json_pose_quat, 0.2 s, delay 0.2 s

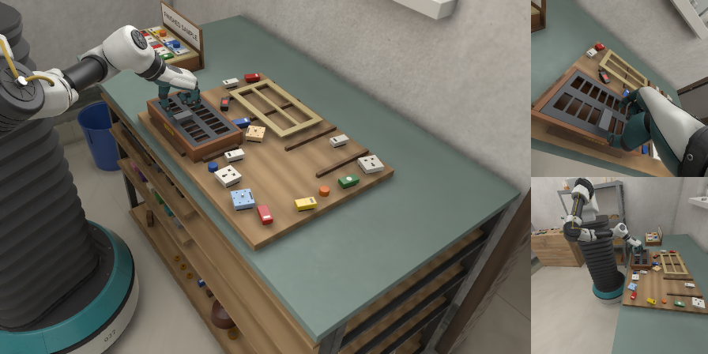R 310 -408 108, 3 -2 -100, 90 -43 4, 36, tips 15 14 124, 17 87 127, 6 43 74, -10 40 66, -21 39 59. Base. Camera -372 -1087 743, 63 39 -67, 56 -83 4
{"arm": {"position": [0.310, -0.408, 0.108], "rotation": [0.017, 0.845, 0.535, 0.007], "gripper": 0.036, "thumb": [0.015, 0.014, 0.124], "index": [0.017, 0.087, 0.127], "middle": [0.006, 0.043, 0.074], "ring": [-0.010, 0.040, 0.066], "little": [-0.021, 0.039, 0.059]}, "base": [0.000, 0.000, 0.000]}

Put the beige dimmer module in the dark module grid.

{"arm": {"position": [0.369, -0.496, 0.115], "rotation": [0.007, 0.936, 0.352, -0.001], "gripper": 0.033, "index": [0.016, 0.081, 0.126], "ring": [-0.010, 0.040, 0.065]}}
